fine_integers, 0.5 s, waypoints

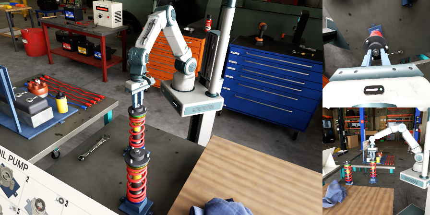R 488 344 322, 0 0 -100, 89 45 0, 25. Base. Camera 773 1217 868, -36 -77 -52, -92 38 7
48800,34391,32160,-16427,-26712,-20,2515,0,0,0

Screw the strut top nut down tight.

48805,34289,32147,-3358,-31221,-102,2515,1,1,-2
